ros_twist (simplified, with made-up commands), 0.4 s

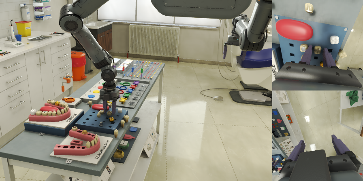R 605 -213 305, 0 0 -100, 0 -100 0, 94. L 224 415 47, 0 0 -100, -3 -100 0, 37. Base. Camera -1032 -28 690, 91 22 -37, 24 -97 3

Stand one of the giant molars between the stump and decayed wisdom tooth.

right_twist: {linear: {x: 0.000, y: 0.000, z: 0.000}, angular: {x: 0.00, y: 0.00, z: 0.00}}
right_gripper: {position: 0.094}
left_twist: {linear: {x: 0.000, y: -0.001, z: -0.021}, angular: {x: 0.00, y: 0.00, z: -0.01}}
left_gripper: {position: 0.037}
cmd_vel: {linear: {x: 0.000, y: 0.000}, angular: {z: 0.000}}
